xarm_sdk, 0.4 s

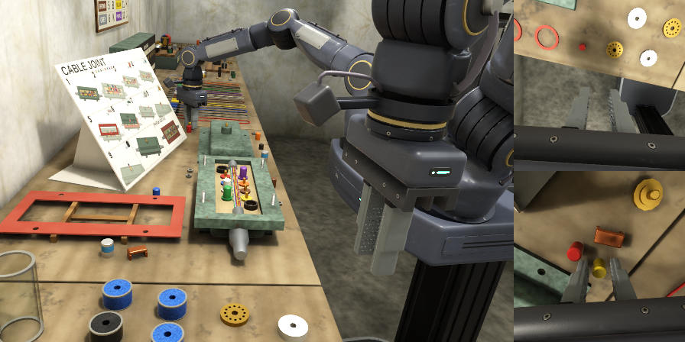R 459 -639 19, 0 0 -100, 50 -86 0, 26. L 392 434 216, -1 0 -100, 0 -100 0, 23. Base. Camera 601 729 427, -25 -89 -38, -97 24 9
right.set_servo_cartesian([459.1, -638.9, 19.2, -179.9, 0.0, 30.2])
right.set_gripper_position(202)
left.set_servo_cartesian([391.6, 433.9, 216.5, -179.9, 0.4, 0.0])
left.set_gripper_position(176)
base.move(0.0, 0.0, 0.0)

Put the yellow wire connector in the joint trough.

right.set_servo_cartesian([458.7, -639.3, 19.1, -179.8, 0.1, 30.2])
right.set_gripper_position(37)
left.set_servo_cartesian([391.7, 434.1, 216.3, -179.9, 0.4, 0.0])
base.move(0.0, 0.1, 0.0)
